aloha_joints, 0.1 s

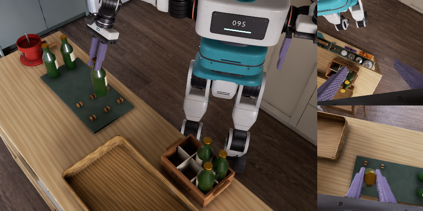R joints 91 109 -69 127 -96 91 48, 334 -516 269, 36 -22 -91, -51 -86 1, 29. L joints 155 34 -124 89 140 -101 44, 389 206 460, 0 0 -100, 0 100 0, 128. Torso joints 361. Base. Camera 1217 -39 1140, -64 -16 -75, -24 97 0
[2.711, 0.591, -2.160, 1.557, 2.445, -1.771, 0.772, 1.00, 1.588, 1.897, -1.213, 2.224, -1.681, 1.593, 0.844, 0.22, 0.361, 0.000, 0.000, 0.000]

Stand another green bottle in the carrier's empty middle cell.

[2.712, 0.594, -2.160, 1.559, 2.445, -1.771, 0.772, 1.00, 1.565, 1.766, -1.187, 2.240, -1.680, 1.592, 0.881, 0.00, 0.362, 0.000, 0.000, 0.000]
